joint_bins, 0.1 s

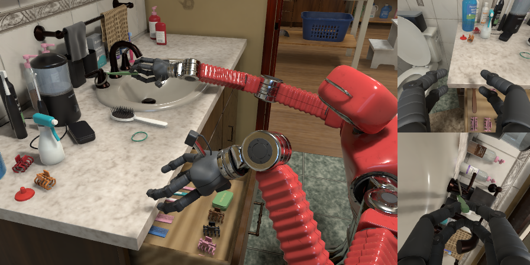R joints 124 25 -74 51 32 -32 22, 1007 -242 921, 100 4 -7, 5 42 91, 6, tips 19 -11 146, 18 11 147, -18 5 145, -18 -4 145. L joints 118 74 -40 115 -106 88 -56, 629 420 937, 85 0 -53, 0 -100 0, 62, tips 18 39 147, 18 -39 147, -18 -39 147, -18 39 147. Torso joints 51. Camera 413 917 1392, 23 -82 -52, -96 -27 -1

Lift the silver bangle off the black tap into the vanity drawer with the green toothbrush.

128 128 128 129 128 128 128 0 128 128 128 128 128 128 128 128 128 128 128 128 128 128 128 128 128 128 128 127 128 128 128 128 128 128 128 128 128 128 128 128 128
